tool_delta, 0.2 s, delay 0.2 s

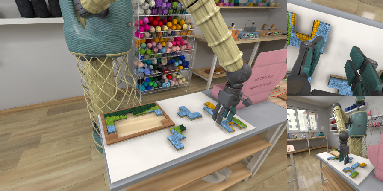R 380 451 549, -1 100 1, -94 0 -33, 53. Camera 537, 0 51 86, 100 1 0

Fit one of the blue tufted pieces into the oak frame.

R533458516501501500500
